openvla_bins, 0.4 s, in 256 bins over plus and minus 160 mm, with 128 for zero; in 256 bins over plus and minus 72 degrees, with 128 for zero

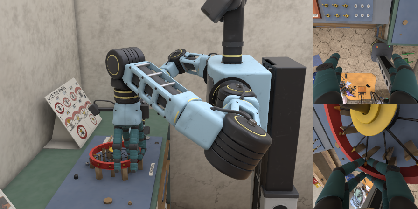R -85 211 1329, -5 96 -27, 35 27 90, 4, tips 19 -10 130, 19 10 130, -19 8 130, -19 -8 129. L -64 118 798, 2 95 30, 8 -30 95, 112, tips 19 66 131, 19 -66 131, -19 -66 131, -19 66 131. Base. Camera 683, -2 -95 -30

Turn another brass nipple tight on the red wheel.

124 122 124 163 149 106 17 128 126 128 128 130 128 128 130 128 128 126 128 128 128 128 128 128 128 255 128 128 128 128 128 128 128 128 128 128 128 128 128 128 128
